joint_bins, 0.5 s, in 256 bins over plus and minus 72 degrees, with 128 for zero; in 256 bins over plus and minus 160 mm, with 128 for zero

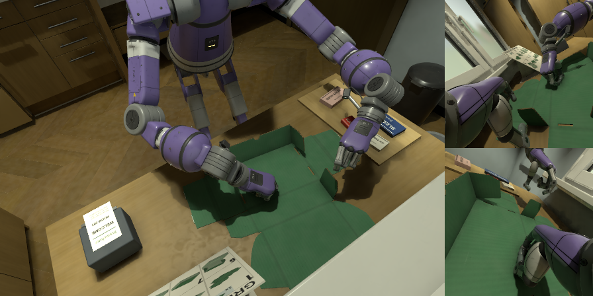R joints 69 25 -43 81 64 -65 -30, 556 -55 -5, -3 5 -100, 47 88 3, 0, tips 18 43 103, 20 54 104, 6 45 63, -10 43 56. L joints 69 37 -30 82 86 -58 -46, 612 148 95, 20 -30 -93, -50 79 -36, 34, tips 16 -13 109, 15 -80 110, 6 -44 74, -10 -40 66. Torso joints 379. Base. Camera 881 -242 722, -59 16 -79, 37 93 -9

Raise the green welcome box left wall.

128 128 128 128 128 128 128 0 128 128 128 128 128 128 128 128 128 128 128 128 107 151 132 150 122 130 128 91 128 128 128 128 128 128 128 128 128 128 128 128 128 128 128 128
